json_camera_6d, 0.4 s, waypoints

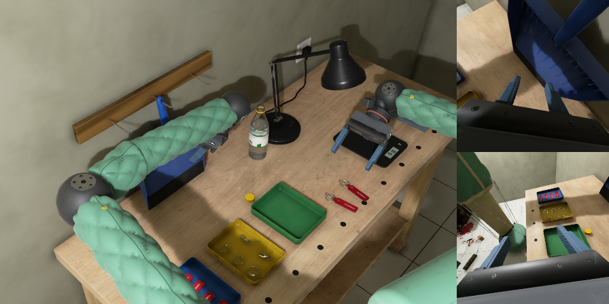R 339 14 1445, -55 82 -12, -77 -45 46, 95. L -98 -2 1546, -55 57 61, 8 -69 72, 51. Camera 1259, 2 -73 -68
{"right": {"position": [0.339, 0.014, 1.445], "rotation": [-0.324, -0.345, -0.881, -0.768, -0.448, 0.458], "gripper": 0.095}, "left": {"position": [-0.098, -0.002, 1.546], "rotation": [-0.832, -0.441, -0.336, 0.077, -0.692, 0.718], "gripper": 0.051}}

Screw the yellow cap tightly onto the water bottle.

{"right": {"position": [0.281, 0.011, 1.544], "rotation": [-0.188, -0.662, -0.725, -0.341, -0.648, 0.681], "gripper": 0.092}, "left": {"position": [-0.059, 0.023, 1.573], "rotation": [-0.902, 0.215, -0.373, -0.420, -0.630, 0.653], "gripper": 0.055}}
